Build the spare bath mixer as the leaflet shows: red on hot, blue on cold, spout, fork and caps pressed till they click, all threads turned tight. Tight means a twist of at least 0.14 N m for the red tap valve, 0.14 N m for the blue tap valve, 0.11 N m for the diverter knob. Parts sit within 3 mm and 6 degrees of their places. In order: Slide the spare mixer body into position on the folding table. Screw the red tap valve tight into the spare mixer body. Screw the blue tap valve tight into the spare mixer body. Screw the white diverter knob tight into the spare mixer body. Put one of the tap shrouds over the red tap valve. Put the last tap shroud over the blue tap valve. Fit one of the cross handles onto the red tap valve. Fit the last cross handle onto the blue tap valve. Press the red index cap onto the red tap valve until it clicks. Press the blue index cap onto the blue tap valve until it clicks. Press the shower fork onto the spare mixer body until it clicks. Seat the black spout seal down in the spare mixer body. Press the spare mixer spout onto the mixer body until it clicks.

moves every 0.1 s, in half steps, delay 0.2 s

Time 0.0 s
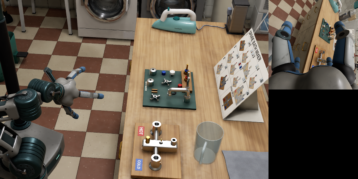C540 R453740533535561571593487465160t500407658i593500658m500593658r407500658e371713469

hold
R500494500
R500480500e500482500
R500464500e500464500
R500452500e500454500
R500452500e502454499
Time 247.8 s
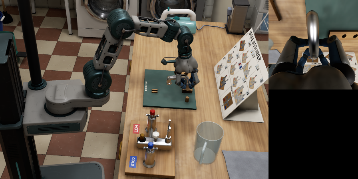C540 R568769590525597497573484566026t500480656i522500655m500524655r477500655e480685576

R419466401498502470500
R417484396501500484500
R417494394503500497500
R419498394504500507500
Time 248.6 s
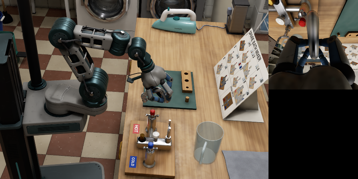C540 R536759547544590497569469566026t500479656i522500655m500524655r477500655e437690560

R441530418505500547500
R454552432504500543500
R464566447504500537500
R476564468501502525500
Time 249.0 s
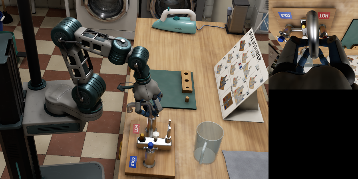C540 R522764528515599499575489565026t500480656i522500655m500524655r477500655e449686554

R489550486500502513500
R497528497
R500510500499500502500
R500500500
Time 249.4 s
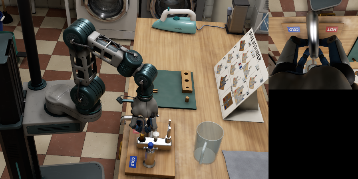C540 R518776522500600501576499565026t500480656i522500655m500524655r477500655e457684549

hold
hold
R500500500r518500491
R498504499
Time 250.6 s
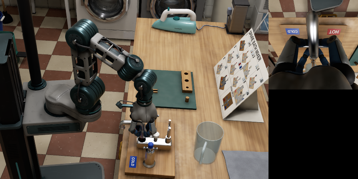C540 R517781522500600501576500565026t500480656i522500655m500524655r477500655e458684549

hold
R500504500t500517490i476499486m500473484r523499487
R500510500t500527482i462499473m500460471r537499474
R500512500t500529480i459500469m500456467r540499470
R500512500m500456466r541500470
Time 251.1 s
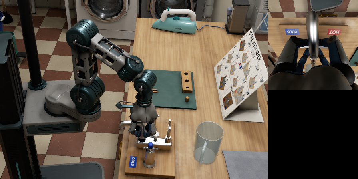C540 R517782522500600501576500565025t500480655i521500655m500524655r478500654e459684548

R500512500r541500469
R500512500m500456465
R500510500
R501510498
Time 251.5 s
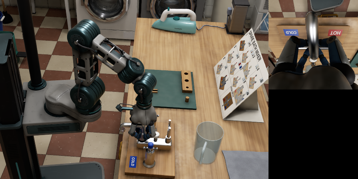C540 R517785522500600501576500565024t500481654i521500654m500524655r478500654e460684548

R500514500
R500520500
R500524500
R502526499499500502500i460500468m500457467r541500468
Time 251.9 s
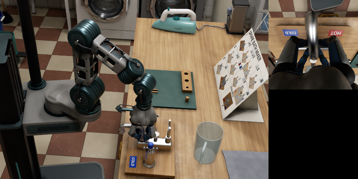C540 R517786522501600501576499565024t500481654i520500654m500524655r478500654e461684548

hold
R502526499
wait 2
R502510501
R502496501
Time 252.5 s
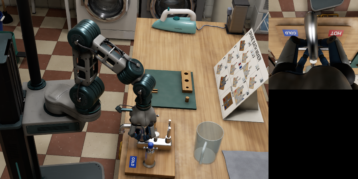C540 R517786522501600500576499565024t500481654i520500654m500524655r478500654e461684547

R502494499
hold
hold
R502498501t500522487i468500478m500465478r533500478
R502500501t500508496i488500494m500487494r512500494
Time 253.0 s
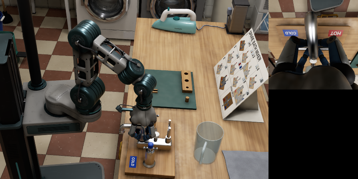C540 R517786522500600501576500565024t500481654i521500654m500524655r478500654e460684548

Rt500499500i501500500m500501500r499500500
R502496499t500497500i503500500m500503500r497500500
R500478500t500496500i504500500m500505500r496500500
R500454500t500496500i502500500m500503500r497500500
R502430501t500489501i510500501m500509501r490500501
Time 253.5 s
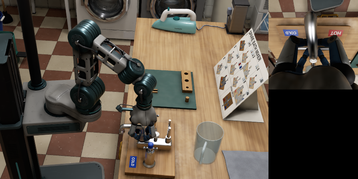C540 R517784522500600500576500565031t500477655i525500655m500527655r474500655e459684548

R505412497499500498500t500479502i520500502m500518502r481500502
R511394493496502493500t500481502i519500502m500516502r483500502
R518384489492502485500r488500501
R533396481486504477500i507500501r494500501
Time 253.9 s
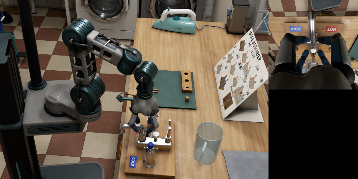C540 R518766521503600499576499565064t500458657i540500657m500542657r459500657e452685551

R545418474483506468500t500498500m500502500
R553454470482508463500
R553484468480508463500m500501500
R548500473483506468500
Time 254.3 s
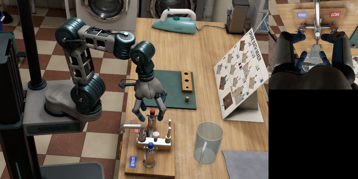C540 R528748516524596487577489562073t500454657i546500657m500546657r454500657e446686555

R535502479487504475500
R519502487492502485500
hold
hold
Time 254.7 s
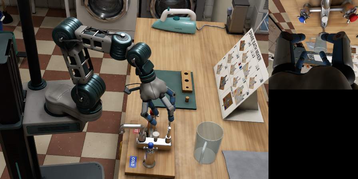C540 R536748512540589478576481562074t500453657i547500657m500547657r453500657e444687556

hold
hold
hold
hold
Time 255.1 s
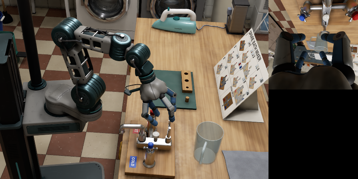C540 R536748511541588477576480562074t500453657i547500657m500547657r453500657e444687556

hold
hold
hold
hold
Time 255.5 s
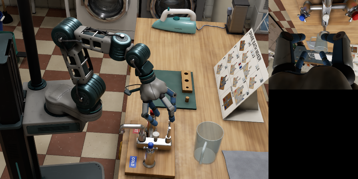C540 R536748511541588477576480562074t500453657i547500657m500547657r453500657e444687556

done
